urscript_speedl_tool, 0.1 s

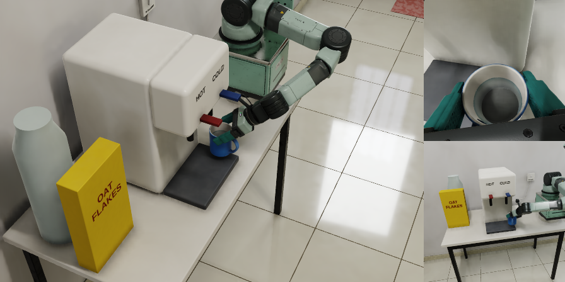R 1 1366 1516, -81 59 8, 9 0 100, 79. Camera 1492, -1 68 73, 100 2 0

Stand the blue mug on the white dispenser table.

speedl(in_tool([-0.048, 0.177, -0.060, -0.49, 0.00, 0.36]), a=5)
rq_move(67)
